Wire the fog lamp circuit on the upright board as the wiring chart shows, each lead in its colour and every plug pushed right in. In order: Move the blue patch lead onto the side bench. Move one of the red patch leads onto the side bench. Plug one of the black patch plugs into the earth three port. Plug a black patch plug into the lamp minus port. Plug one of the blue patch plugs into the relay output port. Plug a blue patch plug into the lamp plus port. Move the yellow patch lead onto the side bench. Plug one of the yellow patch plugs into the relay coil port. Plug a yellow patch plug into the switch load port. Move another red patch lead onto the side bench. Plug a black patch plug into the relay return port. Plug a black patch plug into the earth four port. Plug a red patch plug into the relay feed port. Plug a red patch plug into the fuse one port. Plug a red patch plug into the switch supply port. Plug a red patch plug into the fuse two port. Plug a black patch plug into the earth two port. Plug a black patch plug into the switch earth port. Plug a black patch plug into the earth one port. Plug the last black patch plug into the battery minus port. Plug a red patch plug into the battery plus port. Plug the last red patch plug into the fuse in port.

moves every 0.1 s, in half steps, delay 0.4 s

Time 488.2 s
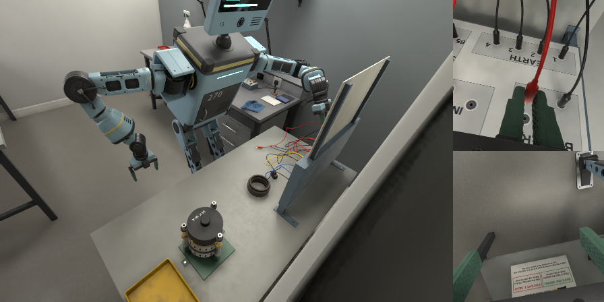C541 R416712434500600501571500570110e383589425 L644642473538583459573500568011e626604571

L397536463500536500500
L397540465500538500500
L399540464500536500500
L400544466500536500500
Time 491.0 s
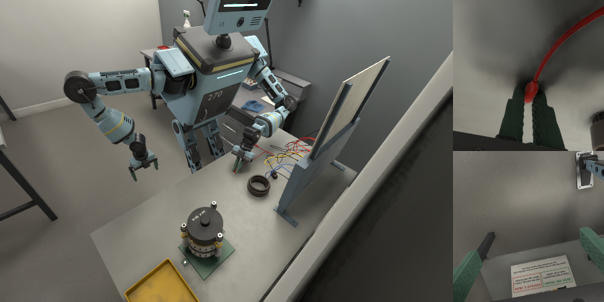C541 R416712434500600501571500570110e383589425 L534700438469583453584500445011e604640519

hold
L500500500500500500510
L500500500500500500507
hold
L500500500500500500497
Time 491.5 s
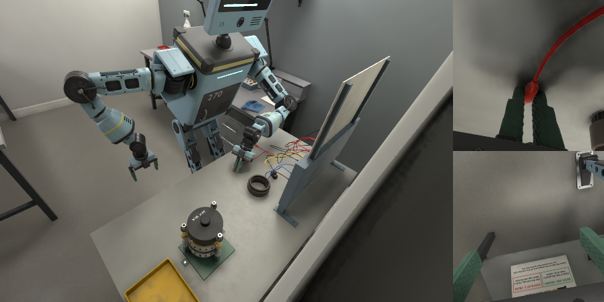C541 R416712434500600501571500570110e383589425 L534700438469583453584500445011e604640519

hold
hold
L500488500
L501468502
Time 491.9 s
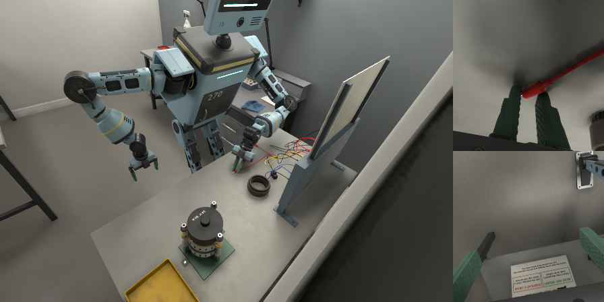C541 R416712434500600501571500570110e383589425 L534700438469583453584500445018e604640519

L500462500
L500480500500500500503
hold
hold
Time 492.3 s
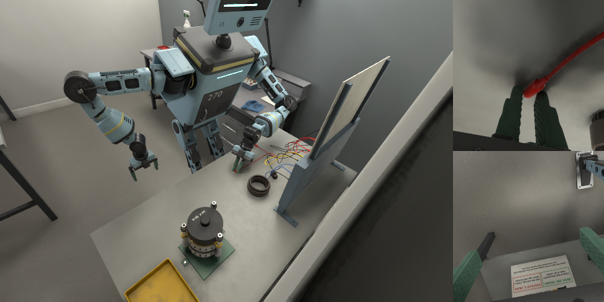C541 R416712434500600501571500570110e383589425 L534699438469583453584500445015e604640519

L500500500
hold
hold
hold
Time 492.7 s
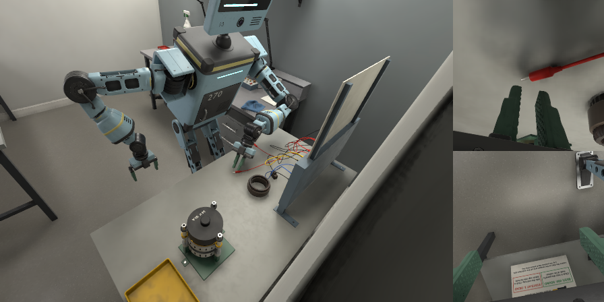C541 R416712434500600501571500570110e383589425 L534694438469583453584500445018e605638519

hold
hold
hold
hold
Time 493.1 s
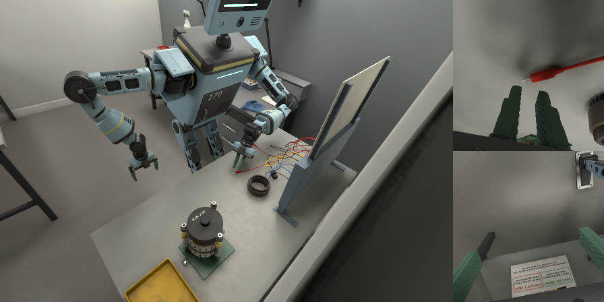C541 R416712434500600501571500570110e383589425 L534694438469583453584500445018e605638519

hold
L502478499504512499504
L504458501507524496500
L506466498506532494500
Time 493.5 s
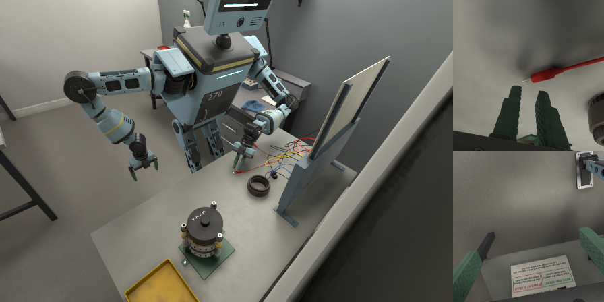C541 R416712434500600501571500570110e383589425 L534694438469583453584500445018e605638519

L506488500508534493500
L508496499508534491500
L506498500506534492500e501464472
L507504502506534492500
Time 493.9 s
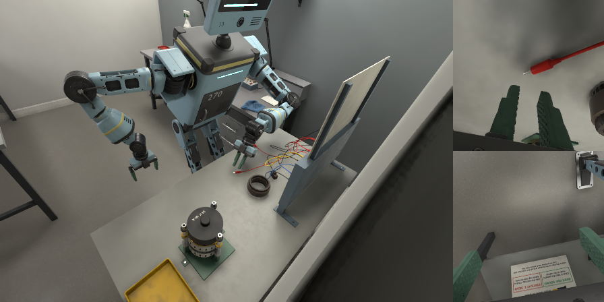C541 R416712434500600501571500570110e383588425 L535690438467584458579500438022e607633516

L506510500506530492500
L504526501504522494500
L503536501501512497500
L503528501
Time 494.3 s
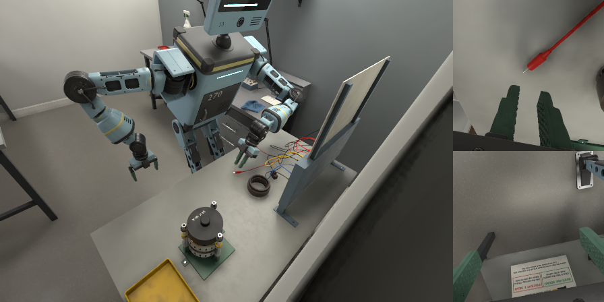C541 R416712434500600501571500570110e383589425 L536688438462588472560500420022e608624510

hold
L500500500499500498500
hold
hold
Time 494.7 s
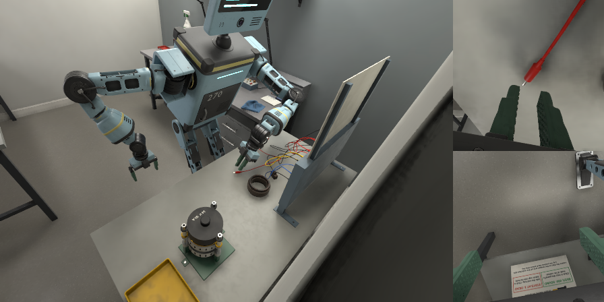C541 R416712434500600501571500570110e383589425 L537693439462590481546501411022e606624507

L505506503501504502504
L510514503501506502500
L509522501
L504526501
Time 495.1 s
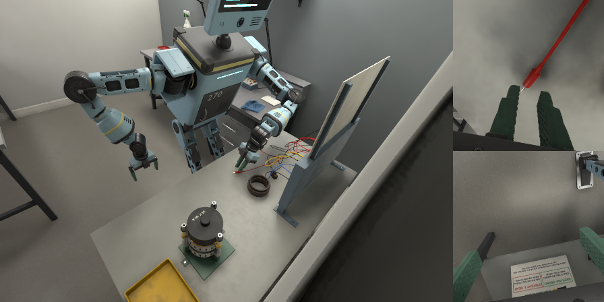C541 R416712434500600501571500570110e383588425 L537694439462591481545500411022e606625507

L500526500
L500520500
L500510500
hold
